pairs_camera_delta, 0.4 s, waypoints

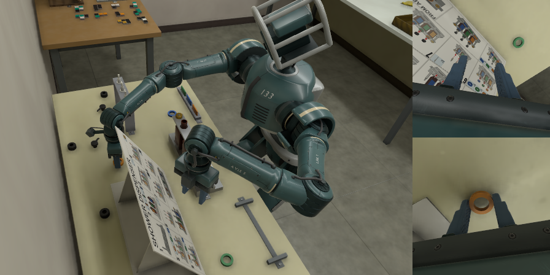R -332 87 1268, -9 71 69, -14 -70 70, 38. L -35 158 938, -9 72 69, 81 46 -36, 47. Base. Camera 995, 9 -72 -69

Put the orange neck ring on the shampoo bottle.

R: position x=+43 y=-82 z=-86 rotation rx=+0.0 ry=-1.2 rz=-0.9 grip=-5 | L: position x=+0 y=+0 z=+0 | base forward=+0 left=+0 turn_left=+0.0
